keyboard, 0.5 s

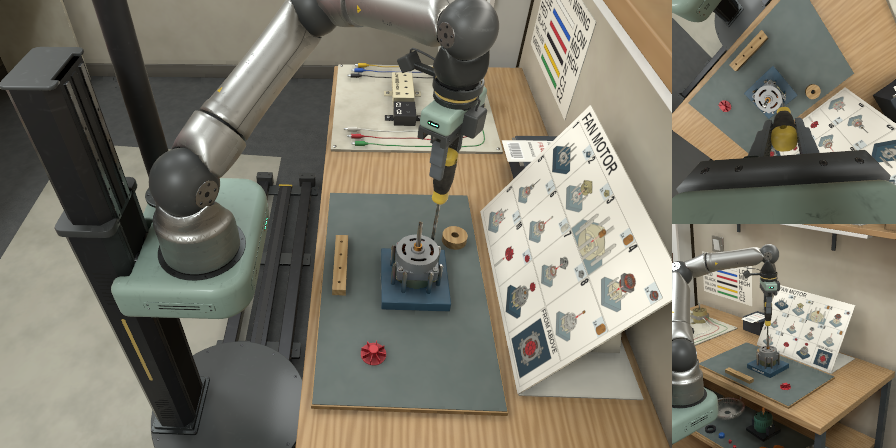R 160 540 691, -2 100 2, 62 -1 78, 31. Base. Camera 802, -1 69 72, 100 2 0

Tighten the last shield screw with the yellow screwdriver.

> a1 s3 q52 x9
